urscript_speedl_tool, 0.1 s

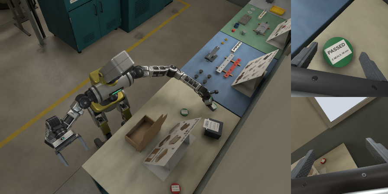R -281 1021 346, 64 24 -73, -76 28 -58, 110. L 647 1412 930, 63 77 -12, -18 0 -98, 92. Base. Camera 1444, 5 82 57, 100 -6 0

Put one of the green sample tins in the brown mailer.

speedl(in_tool([0.000, 0.000, 0.000, 0.00, 0.00, 0.00]), a=5) # right
rq_move(0) # right
speedl(in_tool([-0.005, -0.006, 0.022, 0.00, 0.00, 0.00]), a=5) # left
rq_move(42) # left
set_base([0.000, 0.000, 0.00])
